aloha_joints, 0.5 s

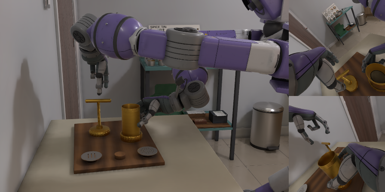R joints 126 2 -118 109 -162 91 12, 547 123 76, 62 62 -48, 71 -71 0, 52, tips 15 1 125, 15 93 125, 6 44 74, -10 40 66. L joints 131 24 -89 47 124 -78 -60, 655 105 174, -1 -1 -100, -15 99 -1, 67, tips 15 -6 125, 24 -87 125, 6 -87 125, -10 -40 66. Torso joints 309. Camera 322 1101 438, 18 -95 -27, -98 -19 0
[2.288, 0.424, -1.553, 0.813, 2.169, -1.364, -1.046, 0.69, 0.015, -0.006, 0.125, 0.024, -0.087, 0.125, 0.006, -0.087, 0.125, -0.010, -0.040, 0.066, 2.202, 0.040, -2.067, 1.905, -2.822, 1.590, 0.216, 0.54, 0.015, 0.001, 0.125, 0.015, 0.093, 0.125, 0.006, 0.044, 0.074, -0.010, 0.040, 0.066, 0.309]

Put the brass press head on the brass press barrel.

[2.301, 0.404, -1.569, 0.785, 2.146, -1.310, -0.965, 0.69, 0.015, -0.006, 0.125, 0.024, -0.088, 0.125, 0.006, -0.088, 0.125, -0.010, -0.040, 0.066, 2.202, 0.050, -2.062, 1.920, -2.857, 1.604, 0.239, 0.54, 0.015, 0.001, 0.125, 0.015, 0.093, 0.125, 0.006, 0.043, 0.074, -0.010, 0.041, 0.065, 0.309]
